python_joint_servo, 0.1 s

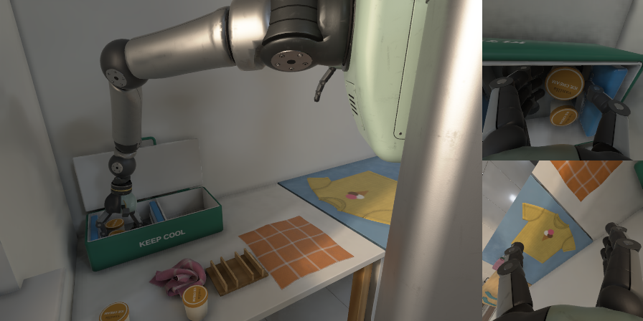R joints 132 -15 -131 72 -49 53 93, 551 103 460, 0 0 -100, 0 100 0, 126, tips 0 -75 145, 23 74 147, 0 74 147, -23 74 147. L joints 62 85 -119 63 -41 10 28, 212 776 71, -14 15 -98, -62 75 20, 65, tips 0 42 145, 23 -38 146, 0 -41 147, -23 -38 146. Torso joints 886. Base. Camera -415 216 573, 92 22 -34, 22 -97 -3
right.servo_j([2.302, -0.263, -2.280, 1.264, -0.855, 0.929, 1.615])
right.gripper.move(0.126)
right.move_thumb(0.000, -0.075, 0.145)
right.move_index(0.023, 0.074, 0.147)
right.move_middle(0.000, 0.074, 0.147)
right.move_ring(-0.023, 0.074, 0.147)
left.servo_j([1.083, 1.480, -2.083, 1.107, -0.721, 0.166, 0.486])
left.gripper.move(0.065)
left.move_thumb(0.000, 0.042, 0.145)
left.move_index(0.023, -0.038, 0.146)
left.move_middle(0.000, -0.041, 0.147)
left.move_ring(-0.023, -0.038, 0.146)
torso.move(0.886)
base.move(0.000, 0.000, 0.000)

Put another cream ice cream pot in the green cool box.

left.servo_j([1.084, 1.482, -2.083, 1.109, -0.722, 0.165, 0.485])
left.gripper.move(0.063)
left.move_thumb(0.000, 0.043, 0.145)
left.move_index(0.023, -0.039, 0.146)
left.move_middle(0.000, -0.039, 0.146)
